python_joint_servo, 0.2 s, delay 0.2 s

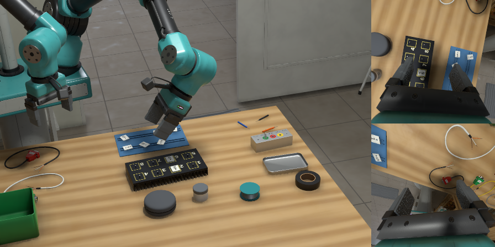R joints -33 44 104 -23 46 26, 568 39 149, 0 0 -100, 42 -91 0, 94. L joints 7 49 67 19 69 71, 717 284 121, -5 -62 -79, -100 9 -1, 80. Camera 2054 -139 947, -81 30 -51, 38 92 -5
right.servo_j([-0.574, 0.762, 1.811, -0.410, 0.808, 0.460])
right.gripper.move(0.094)
left.servo_j([0.128, 0.863, 1.176, 0.327, 1.212, 1.231])
left.gripper.move(0.080)

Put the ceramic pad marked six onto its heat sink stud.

finish()
